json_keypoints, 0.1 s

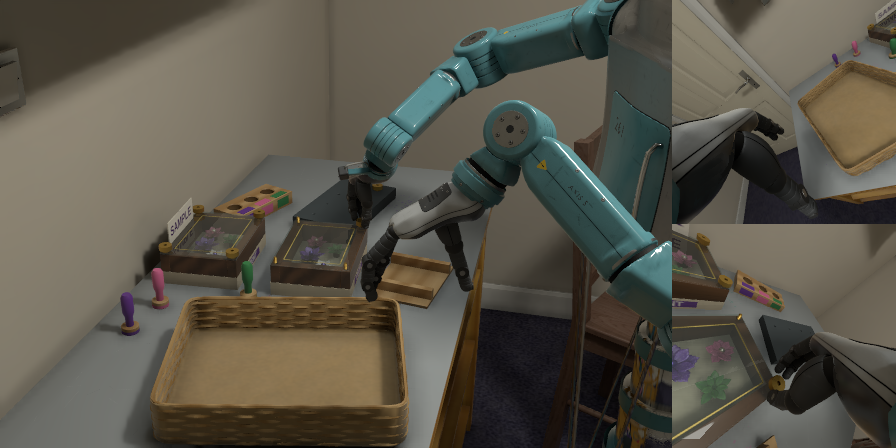R 480 -390 864, 0 0 -100, 19 -98 0, 27, tips 15 27 124, 24 68 125, 7 69 125. L 478 233 1056, 0 0 -100, -100 0 0, 96, tips 15 12 123, 21 -106 124, 4 -106 125. Base. Camera 646 1108 1547, -7 -91 -42, -100 8 -1
{"right": {"points": [479.6, -389.7, 983.6, 475.5, -367.2, 863.6, 484.2, -412.9, 863.7], "thumb": [14.7, 27.2, 123.9], "index": [24.0, 68.0, 125.2], "middle": [6.8, 69.5, 125.2]}, "left": {"points": [478.4, 233.4, 1175.8, 420.3, 233.2, 1055.9, 536.3, 233.2, 1055.8], "thumb": [15.2, 12.0, 123.1], "index": [21.2, -105.7, 124.2], "middle": [4.1, -106.2, 125.3]}, "base": [0.0, 0.0, 0.000]}

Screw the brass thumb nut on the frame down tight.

{"right": {"points": [479.4, -390.0, 983.5, 464.9, -371.8, 863.6, 494.0, -407.5, 863.5], "thumb": [14.4, 26.8, 123.7], "index": [24.3, 67.8, 125.2], "middle": [6.8, 67.3, 125.1]}, "left": {"points": [478.2, 233.1, 1176.1, 420.2, 233.1, 1056.1, 536.2, 233.1, 1056.1]}, "base": [0.0, 0.1, 0.000]}
